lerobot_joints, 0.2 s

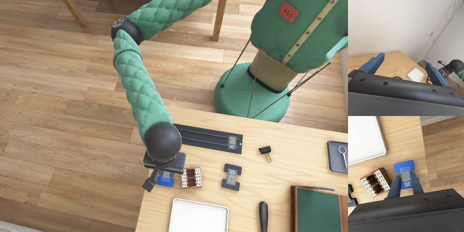R joints 75 26 -67 99 -110 95 33, 817 16 27, 21 15 -97, 55 -83 0, 26. L joints 55 96 -49 130 30 -15 -103, 690 459 247, 93 -35 -7, -34 -92 18, 110. Torso joints 474. Camera 807 92 675, -20 -28 -94, -70 72 -6
{"right_j1.pos": 74.7, "right_j2.pos": 25.9, "right_j3.pos": -66.6, "right_j4.pos": 99.3, "right_j5.pos": -110.3, "right_j6.pos": 95.4, "right_j7.pos": 33.3, "right_grip.pos": 24, "left_j1.pos": 55.3, "left_j2.pos": 96.5, "left_j3.pos": -49.3, "left_j4.pos": 129.8, "left_j5.pos": 30.3, "left_j6.pos": -15.4, "left_j7.pos": -103.1, "left_grip.pos": 100, "t1.pos": 473.8}

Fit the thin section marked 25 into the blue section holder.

{"right_j1.pos": 74.7, "right_j2.pos": 25.5, "right_j3.pos": -66.7, "right_j4.pos": 98.5, "right_j5.pos": -110.6, "right_j6.pos": 95.2, "right_j7.pos": 33.4, "right_grip.pos": 19, "left_j1.pos": 55.3, "left_j2.pos": 96.5, "left_j3.pos": -49.3, "left_j4.pos": 129.8, "left_j5.pos": 30.3, "left_j6.pos": -15.4, "left_j7.pos": -103.1, "left_grip.pos": 100, "t1.pos": 473.8}
